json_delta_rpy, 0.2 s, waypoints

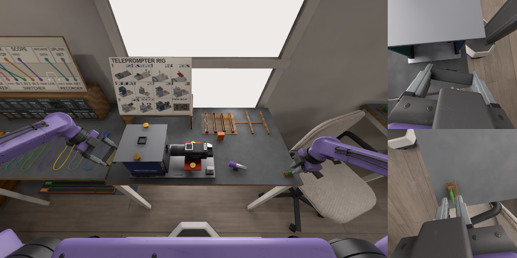R 399 -491 870, 0 0 -100, 100 -1 0, 18. L 432 383 954, -13 -51 -85, -96 28 -1, 77. Base. Head 0 52. Camera 125 0 1529, 62 0 -78, 0 -100 0

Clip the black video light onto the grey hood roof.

{"right": {"position": {"x": 0.6, "y": 0.2, "z": 0.1}}, "left": {"position": {"x": 3.4, "y": -26.9, "z": 137.7}, "rotation": {"roll": 0.0, "pitch": 0.7, "yaw": -27.8}, "grip": 0.71}, "base": {"forward": -0.2, "left": 0.0, "turn_left": 0.0}, "head": {"pan": 0.5, "tilt": -0.1}}
